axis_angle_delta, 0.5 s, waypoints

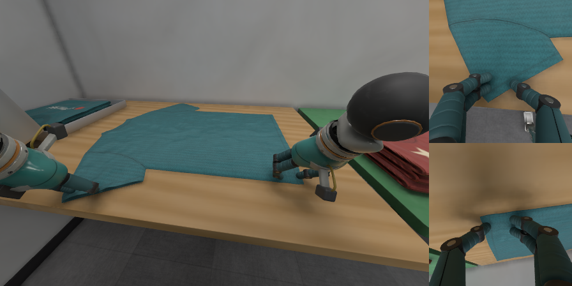R 507 -133 20, 51 10 -85, 0 99 12, 32, tips 0 -25 146, 12 23 147, -12 23 147. L 396 336 20, 51 12 -85, -1 -99 -14, 30, tips 0 24 145, 12 -22 146, -12 -23 146. Base. Head 8 30. Camera 197 12 271, 86 12 -50, 14 -99 0

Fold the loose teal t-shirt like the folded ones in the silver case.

right position: -0.1 0.8 -0.4; rotation: 0.97 0.26 -0.02 1.7; gripper: 1.4; thumb: 0.0 0.9 0.0; index: 0.0 -0.9 0.0; middle: 0.0 -1.0 0.0
left position: 0.0 0.0 -0.3; rotation: 0.99 -0.06 0.16 1.5; gripper: 1.6; thumb: 0.0 -0.7 0.0; index: 0.0 0.8 0.0; middle: 0.0 0.7 0.0
